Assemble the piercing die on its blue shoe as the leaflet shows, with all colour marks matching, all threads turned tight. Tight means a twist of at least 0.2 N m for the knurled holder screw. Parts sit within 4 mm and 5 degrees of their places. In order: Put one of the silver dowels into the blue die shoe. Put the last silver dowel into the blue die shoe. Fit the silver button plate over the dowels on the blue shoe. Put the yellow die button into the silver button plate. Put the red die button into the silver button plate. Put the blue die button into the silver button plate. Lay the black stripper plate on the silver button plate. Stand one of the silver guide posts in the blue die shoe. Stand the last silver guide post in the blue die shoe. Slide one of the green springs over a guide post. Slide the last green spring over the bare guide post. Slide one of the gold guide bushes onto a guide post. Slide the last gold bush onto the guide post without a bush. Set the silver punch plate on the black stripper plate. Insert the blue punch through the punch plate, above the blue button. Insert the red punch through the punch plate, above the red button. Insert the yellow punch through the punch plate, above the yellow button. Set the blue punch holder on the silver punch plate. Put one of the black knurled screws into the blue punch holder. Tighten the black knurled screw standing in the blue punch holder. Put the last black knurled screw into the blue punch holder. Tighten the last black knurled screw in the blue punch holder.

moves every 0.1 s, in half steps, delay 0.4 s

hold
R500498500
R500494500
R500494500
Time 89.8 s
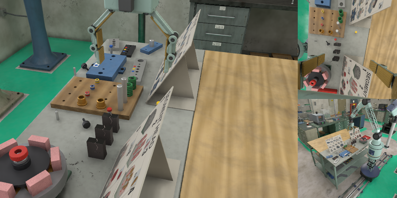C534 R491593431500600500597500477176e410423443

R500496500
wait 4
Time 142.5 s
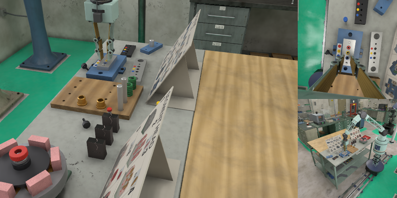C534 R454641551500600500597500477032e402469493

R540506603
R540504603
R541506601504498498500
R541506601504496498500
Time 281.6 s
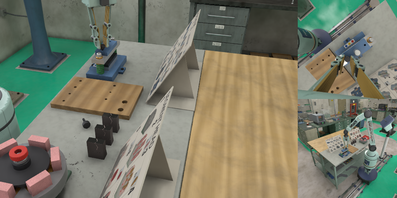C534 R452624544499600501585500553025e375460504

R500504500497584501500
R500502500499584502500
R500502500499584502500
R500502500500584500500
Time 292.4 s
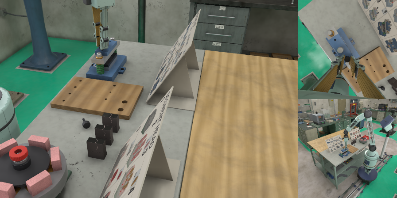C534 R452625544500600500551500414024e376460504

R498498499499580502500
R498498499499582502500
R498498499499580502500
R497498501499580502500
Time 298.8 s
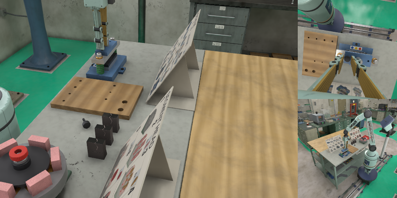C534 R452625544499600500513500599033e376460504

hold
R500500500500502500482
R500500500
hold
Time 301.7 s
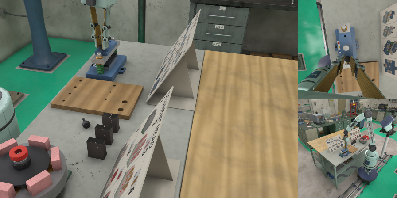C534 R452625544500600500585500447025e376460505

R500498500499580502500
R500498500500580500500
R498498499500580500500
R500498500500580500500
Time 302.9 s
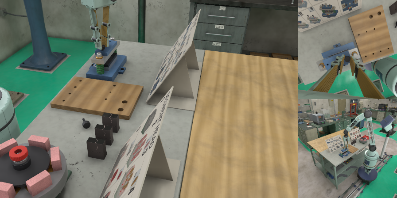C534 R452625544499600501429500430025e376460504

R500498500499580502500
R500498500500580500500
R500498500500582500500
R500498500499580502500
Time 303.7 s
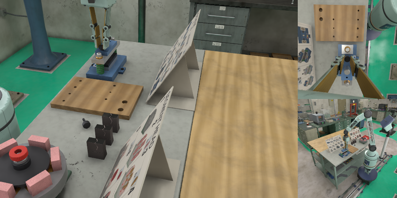C534 R452625544500600500409500542025e376460504

hold
R500498500500500500500
hold
R500498500500500500510
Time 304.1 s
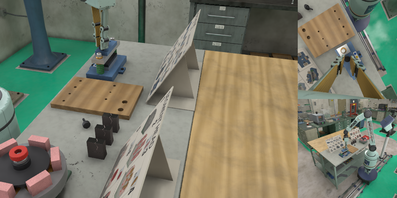C534 R452625544499600500437499578025e376460504

R500498500500500500508
hold
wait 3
R500500500500486500500
R500500500500454500500
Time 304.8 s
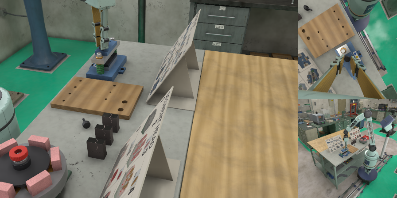C534 R452625544499600500437499578033e376460504

R500500500500428500500
R500500500502418501500
R500500500502416501500
R500500500501416498500
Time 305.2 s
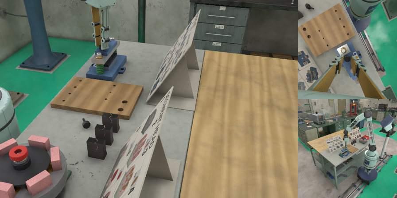C534 R452625544499600500431499573033e376460504

R500500500501416498500
R498500499500416500500
R500500500500416500500
R500500500500416500500
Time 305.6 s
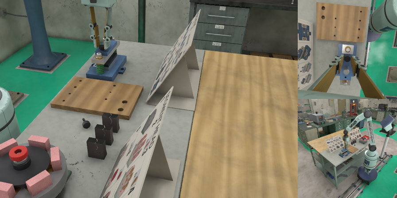C534 R452625544499600500402499521033e376460504

R500500500502416501500
R500500500502416501500
R500500500500416500500
R500500500501416498500
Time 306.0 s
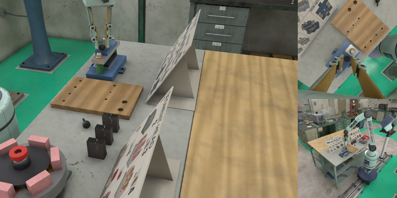C534 R452625544499600500409499459033e376460504

R500500500500416500500
R501500498500416500500
R502500501500416500500
R500500500502416501500
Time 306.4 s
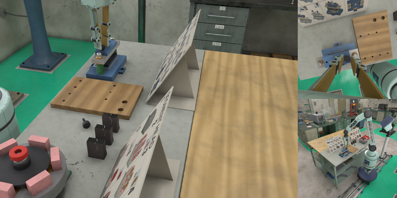C534 R452625544499600500450500413033e376460504

R500500500502416501500
R500500500501416498500
R500500500501416498500
R498500499500416500500
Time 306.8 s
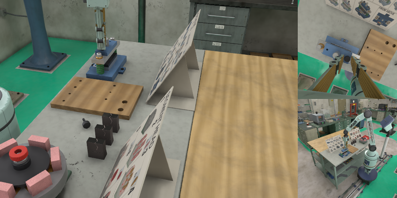C534 R452625544499600500511500401033e376460505

R500500500500416500500
R500500500500418500500
R500500500501418498500
R500502500502416501500
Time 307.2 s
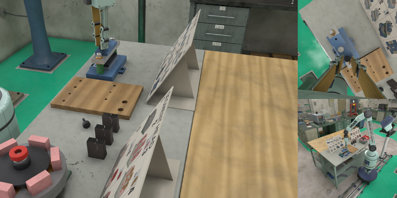C534 R452625544499600500567501426033e376460504

R498498499502416501500
R502500501500416500500
R500500500501416498500
R500500500501416498500
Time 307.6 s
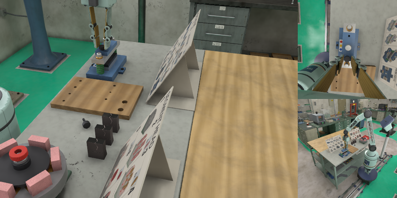C534 R452625544499600500598501478033e376460504

R500500500500416500500
R500500500500416500500
R500500500502416501500
R498500499502416501500
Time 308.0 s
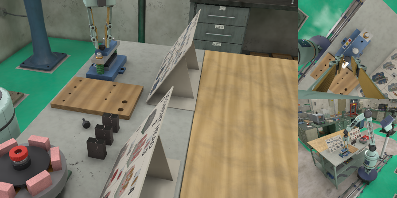C534 R452625544499600500592501540033e376460504

R500500500501416498500
R500500500501416498500
R500498500500416500500
R502500501500418500500
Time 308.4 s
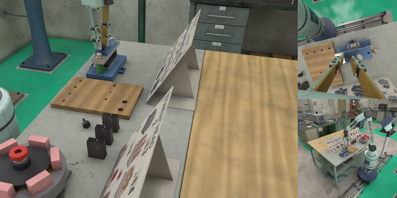C534 R452624544499600500551500586033e376460504

R500500500500444500500
hold
hold
R500500500500500500482
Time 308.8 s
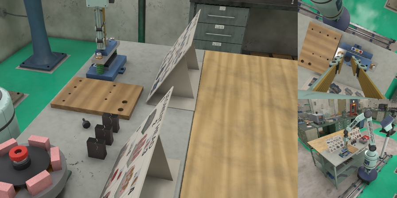C534 R452625544499600500490500600033e376460504

hold
hold
hold
R500500500502504501500
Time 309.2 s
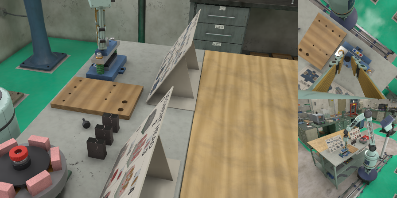C534 R452624544499600500474500596033e376460504

R500500500500528500500
R500500500500560500500
R500500500500576500500
R500500500500580500500
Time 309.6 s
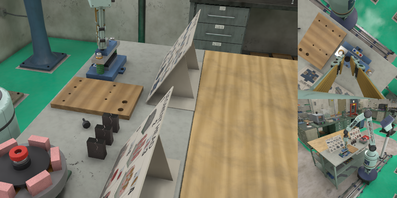C534 R452624544499600500473500596025e376460504

R500500500500580500500
R500500500499582502500
R500500500499582502500
R500500500499580502500
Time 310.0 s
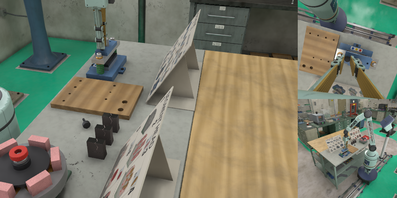C534 R452625544499600500517500599025e376460504

R500500500499580502500
R500500500499582502500
R500500500499582502500
R500500500499580502500
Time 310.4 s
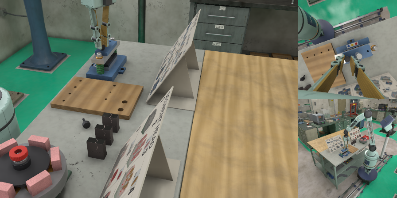C534 R452625544499600501570500572025e375460504

R500500500498580503500
R500500500498580503500
R500500500499580502500
R498500499499582502500
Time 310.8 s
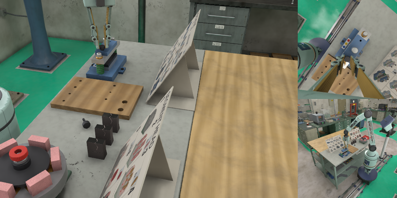C534 R452625544500600501598500519025e375460504

R500500500501582503500
R498500499502580501500
R498500499500580500500
R498500499499582502500
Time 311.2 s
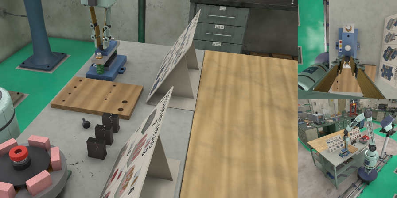C534 R452625544500600500592500461025e375460504

R500500500499582502500
R498500499499580502500
R498500499500580500500
R498500499499582502500
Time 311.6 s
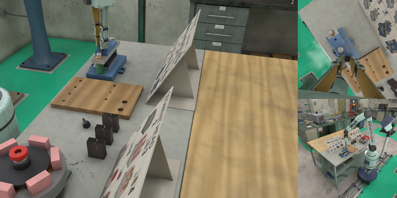C534 R452625544500600500553500415025e375460504

R500500500499582502500
R500500500499580502500
R500500500499580502500
R500500500499580502500
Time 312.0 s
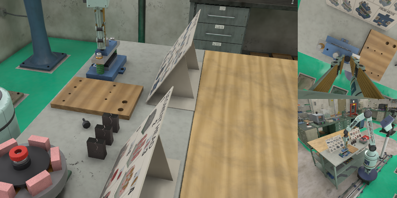C534 R452625544500600500488500401025e376460504

R500500500499580502500
R500500500497582501500
R500500500497582501500
R499500502499580502500
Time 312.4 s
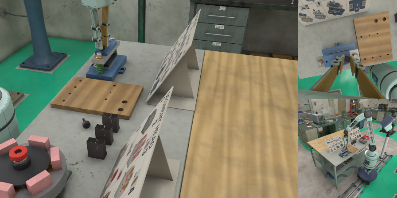C534 R452625544499600501434500425025e376460504

R500500500501580503500
R500500500501582503500
R500498500499582502500
R500498500499580502500
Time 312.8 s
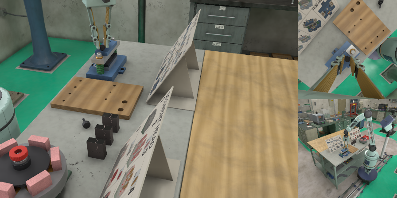C534 R452625544500600500405500468025e375460504

R500498500499580502500
R500498500500580500500
R500498500500578500500
R500498500500554500500
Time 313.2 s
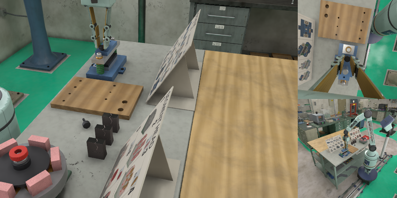C534 R452625544500600500404500528025e376460504

R500498500500522500500
hold
hold
hold
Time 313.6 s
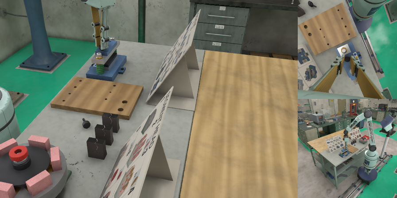C534 R452625544499600500435499576025e376460504

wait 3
R500496500500500500510
R500496500500500500508
hold
hold
R500502500500488500500
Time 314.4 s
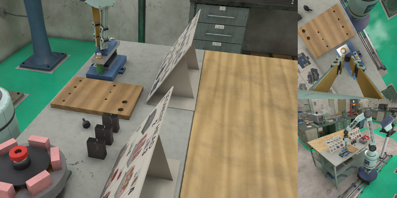C534 R452625544500600500438500578025e376460504

R500500500502456501500
R500500500502428501500
R501500498500416500500
R500500500500416500500
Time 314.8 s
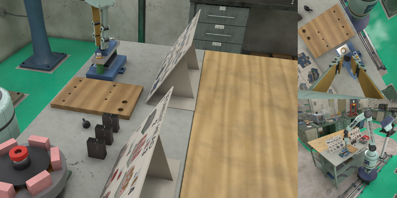C534 R452624544500600500438500578033e375460504

R500500500500418500500
R500500500500418500500
R500500500500416500500
R500500500502416501500
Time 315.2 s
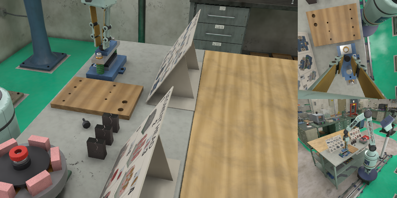C534 R452624544499600501410499544033e376460504

R500500500503418499500
R500500500501418498500
R498500499500416500500
R500500500500416500500
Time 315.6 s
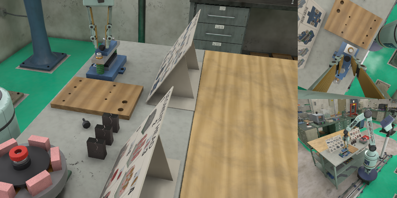C534 R452624544499600500401499483033e376460504

R501500498500418500500
R500500500500418500500
R500500500500418500500
R500500500502418501500
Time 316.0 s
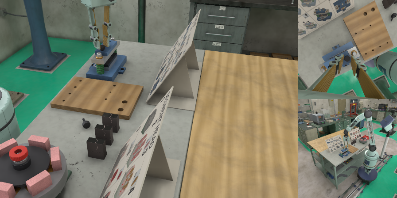C534 R452624544499600500430500429033e375460504

R500500500503416499500
R500502500501416498500
R498500499500418500500
R500500500500418500500
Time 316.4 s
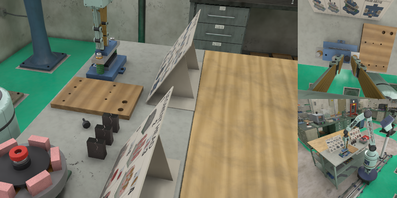C534 R452624544499600500484500401033e376460504

R502500501500416500500
R500500500500416500500
R500500500500418500500
R500500500503418499500
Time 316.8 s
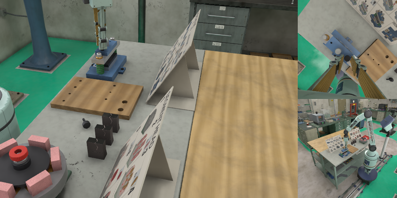C534 R452624544499600500544501410033e375460504

R500500500503416499500
R501500498500416500500
R500500500500420500500
R500500500500446500500
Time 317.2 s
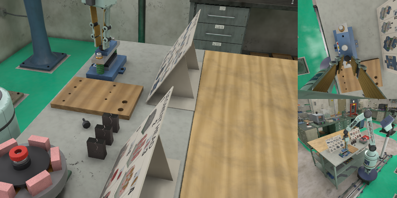C534 R452624544499600500588501453033e376460504

R500500500500478500500
hold
R500500500500502500482
hold
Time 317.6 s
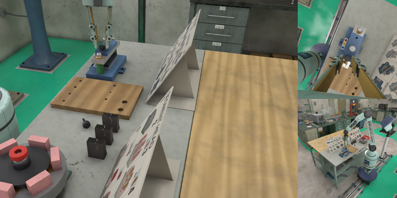C534 R452624544499600500599501512033e376460504

R500500500500500500500
hold
hold
hold
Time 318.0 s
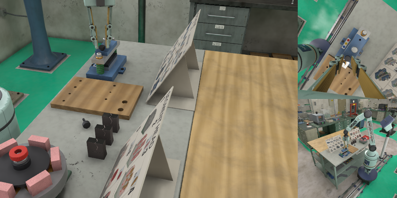C534 R452624544499600500598501522033e376460504

R500500500500502500500
R500500500500528500500
R500500500500560500500
R500500500500578500500
R500500500498582499500
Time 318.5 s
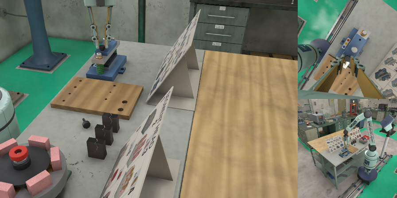C534 R452624544499600500598501522025e376460504

R500500500498582499500
R500498500500582500500
R500498500500582500500
R500498500498582499500
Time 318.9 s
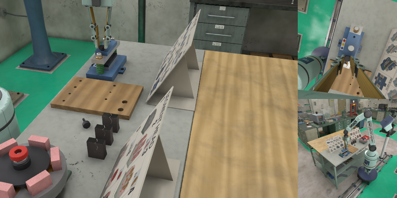C534 R452624544499600501599501486025e376460504

R500498500499582502500
R500498500499580502500
R500498500497580501500
R500498500498582499500
